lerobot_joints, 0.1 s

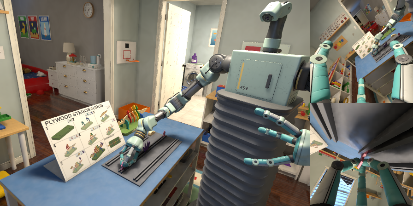R joints 7 38 -16 82 61 -37 -96, 551 -365 48, 73 22 -65, -28 96 0, 1, tips 0 -11 146, 6 5 144, -5 5 145. L joints 71 69 -90 111 -14 46 142, 438 149 414, 12 -99 -7, -98 -11 -16, 142, tips 0 82 147, 71 -41 147, -71 -41 147. Torso joints 487. Base. Camera 989 287 652, -65 -69 -32, -74 67 7
{"right_j1.pos": 7.1, "right_j2.pos": 38.1, "right_j3.pos": -16.4, "right_j4.pos": 82.2, "right_j5.pos": 61.0, "right_j6.pos": -36.8, "right_j7.pos": -96.5, "right_grip.pos": 1, "right_thumb_x.pos": 0.0, "right_thumb_y.pos": -11.5, "right_thumb_z.pos": 146.1, "right_index_x.pos": 6.2, "right_index_y.pos": 4.7, "right_index_z.pos": 144.3, "right_middle_x.pos": -4.7, "right_middle_y.pos": 4.8, "right_middle_z.pos": 144.6, "left_j1.pos": 71.2, "left_j2.pos": 69.0, "left_j3.pos": -89.9, "left_j4.pos": 111.3, "left_j5.pos": -14.5, "left_j6.pos": 46.1, "left_j7.pos": 141.8, "left_grip.pos": 100, "left_thumb_x.pos": 0.0, "left_thumb_y.pos": 82.0, "left_thumb_z.pos": 146.6, "left_index_x.pos": 71.1, "left_index_y.pos": -41.1, "left_index_z.pos": 146.5, "left_middle_x.pos": -71.1, "left_middle_y.pos": -41.1, "left_middle_z.pos": 146.5, "t1.pos": 487.5, "forward.pos": 0.0, "left.pos": 0.0, "turn_left.pos": 0.0}

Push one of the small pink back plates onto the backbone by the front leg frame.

{"right_j1.pos": 6.7, "right_j2.pos": 38.5, "right_j3.pos": -15.5, "right_j4.pos": 84.4, "right_j5.pos": 60.4, "right_j6.pos": -38.9, "right_j7.pos": -94.3, "right_grip.pos": 12, "right_thumb_x.pos": 0.0, "right_thumb_y.pos": 11.6, "right_thumb_z.pos": 131.8, "right_index_x.pos": -16.8, "right_index_y.pos": -9.3, "right_index_z.pos": 125.3, "right_middle_x.pos": 16.0, "right_middle_y.pos": -11.0, "right_middle_z.pos": 127.0, "left_j1.pos": 71.1, "left_j2.pos": 69.0, "left_j3.pos": -89.9, "left_j4.pos": 111.3, "left_j5.pos": -14.5, "left_j6.pos": 46.1, "left_j7.pos": 141.7, "left_grip.pos": 100, "left_thumb_x.pos": 0.0, "left_thumb_y.pos": 82.0, "left_thumb_z.pos": 146.6, "left_index_x.pos": 71.1, "left_index_y.pos": -41.1, "left_index_z.pos": 146.5, "left_middle_x.pos": -71.1, "left_middle_y.pos": -41.1, "left_middle_z.pos": 146.5, "t1.pos": 487.6, "forward.pos": 0.0, "left.pos": 0.0, "turn_left.pos": 0.0}
